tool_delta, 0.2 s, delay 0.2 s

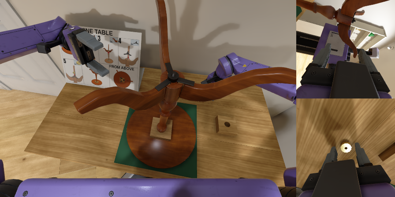R 322 613 411, 0 100 -1, 57 0 -82, 52. L -135 278 302, 75 -2 -66, 5 -100 8, 80. Base. Head 0 58. Camera 640, 0 85 53, 100 0 0

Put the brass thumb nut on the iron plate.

R500501514500500500500 L500500500 B500500500
